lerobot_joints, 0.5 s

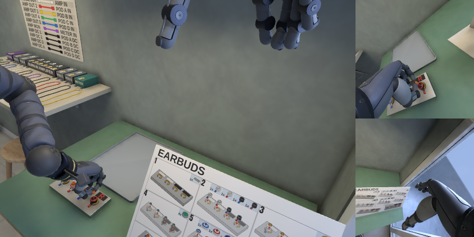R joints 120 34 -75 104 87 -103 69, 480 -100 582, 0 0 -100, 100 0 0, 96, tips 15 -12 123, 21 106 124, 4 106 125, -13 107 122, -28 104 102. L joints 22 56 -78 132 -1 -98 117, 321 252 56, 1 0 -100, -76 -65 0, 1, tips 17 -35 106, 18 -56 108, 6 -44 69, -9 -41 62, -21 -40 56. Torso joints 781. Base. Camera 350 -301 618, 35 80 -49, 93 -37 6
{"right_j1.pos": 120.0, "right_j2.pos": 33.6, "right_j3.pos": -74.7, "right_j4.pos": 103.9, "right_j5.pos": 87.1, "right_j6.pos": -102.5, "right_j7.pos": 69.3, "right_grip.pos": 100, "right_thumb_x.pos": 14.9, "right_thumb_y.pos": -12.0, "right_thumb_z.pos": 123.1, "right_index_x.pos": 21.1, "right_index_y.pos": 105.6, "right_index_z.pos": 124.2, "right_middle_x.pos": 4.0, "right_middle_y.pos": 106.3, "right_middle_z.pos": 125.3, "right_ring_x.pos": -12.5, "right_ring_y.pos": 106.7, "right_ring_z.pos": 121.6, "right_little_x.pos": -28.2, "right_little_y.pos": 104.4, "right_little_z.pos": 102.2, "left_j1.pos": 22.1, "left_j2.pos": 56.2, "left_j3.pos": -78.2, "left_j4.pos": 131.7, "left_j5.pos": -0.9, "left_j6.pos": -97.9, "left_j7.pos": 117.3, "left_grip.pos": 1, "left_thumb_x.pos": 17.2, "left_thumb_y.pos": -34.5, "left_thumb_z.pos": 105.9, "left_index_x.pos": 18.5, "left_index_y.pos": -56.3, "left_index_z.pos": 108.0, "left_middle_x.pos": 6.5, "left_middle_y.pos": -43.8, "left_middle_z.pos": 69.3, "left_ring_x.pos": -9.5, "left_ring_y.pos": -41.0, "left_ring_z.pos": 62.0, "left_little_x.pos": -21.0, "left_little_y.pos": -39.6, "left_little_z.pos": 55.9, "t1.pos": 780.8, "forward.pos": 0.0, "left.pos": 0.0, "turn_left.pos": 0.0}

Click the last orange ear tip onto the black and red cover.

{"right_j1.pos": 120.0, "right_j2.pos": 33.6, "right_j3.pos": -74.7, "right_j4.pos": 103.9, "right_j5.pos": 87.1, "right_j6.pos": -102.5, "right_j7.pos": 69.3, "right_grip.pos": 100, "right_thumb_x.pos": 14.9, "right_thumb_y.pos": -12.0, "right_thumb_z.pos": 123.1, "right_index_x.pos": 21.1, "right_index_y.pos": 105.6, "right_index_z.pos": 124.3, "right_middle_x.pos": 3.9, "right_middle_y.pos": 106.3, "right_middle_z.pos": 125.3, "right_ring_x.pos": -12.6, "right_ring_y.pos": 106.7, "right_ring_z.pos": 121.6, "right_little_x.pos": -28.2, "right_little_y.pos": 104.3, "right_little_z.pos": 102.2, "left_j1.pos": 21.8, "left_j2.pos": 55.7, "left_j3.pos": -78.4, "left_j4.pos": 130.6, "left_j5.pos": -1.3, "left_j6.pos": -97.4, "left_j7.pos": 117.0, "left_grip.pos": 0, "left_thumb_x.pos": 17.2, "left_thumb_y.pos": -36.3, "left_thumb_z.pos": 105.0, "left_index_x.pos": 18.4, "left_index_y.pos": -54.2, "left_index_z.pos": 107.3, "left_middle_x.pos": 6.4, "left_middle_y.pos": -43.7, "left_middle_z.pos": 70.1, "left_ring_x.pos": -9.6, "left_ring_y.pos": -41.2, "left_ring_z.pos": 61.9, "left_little_x.pos": -20.6, "left_little_y.pos": -39.6, "left_little_z.pos": 56.5, "t1.pos": 780.8, "forward.pos": 0.0, "left.pos": 0.1, "turn_left.pos": 0.0}
